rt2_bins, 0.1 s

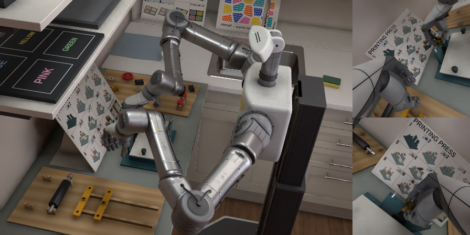R 551 63 125, 2 0 -100, 100 9 2, 16, tips 16 33 134, 25 65 135, 7 64 135, -11 63 132. L 534 292 183, -1 -1 -100, -78 63 0, 34, tips 14 -25 134, 25 -76 136, 7 -75 135, -11 -76 132. Base. Camera 166 1439 1235, 12 -79 -60, -98 -19 6

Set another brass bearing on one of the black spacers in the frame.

0 128 128 126 128 128 128 253 127 128 128 128 128 128 128 128 128 128 128 128 128 128 128 128 128 128 171 128 128 128 128 128 128 128 128 128 128 128 128 128 128 128
